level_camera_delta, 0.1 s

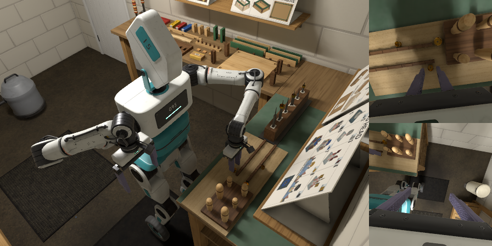R -243 836 583, 0 100 0, -65 0 -76, 128. L 126 1128 810, 0 100 0, -66 0 -75, 39. Base. Camera 1182, -7 71 70, 99 10 0

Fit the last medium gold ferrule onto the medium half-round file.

L500504500500500500500 B500500500
